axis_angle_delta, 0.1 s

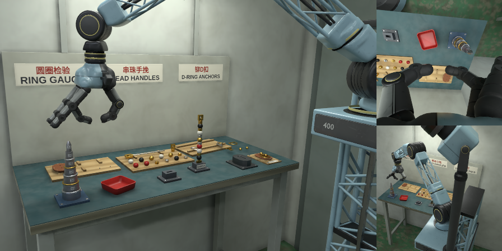R 758 -420 1043, 1 -3 -100, 100 10 1, 26, tips 0 -25 158, 30 125 157, 0 24 160, -30 122 159. Base. Camera 974 553 1257, -47 -86 -22, -88 48 3

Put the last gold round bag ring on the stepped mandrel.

position: -5.6 -2.2 -0.1; rotation: 0.00 0.00 -1.00 6.5; gripper: 2.6; thumb: 0.0 0.0 0.0; index: 0.0 0.0 0.0; middle: 0.0 0.0 0.0; ring: 0.0 0.4 -0.4
base: 0.0 0.0 0.0
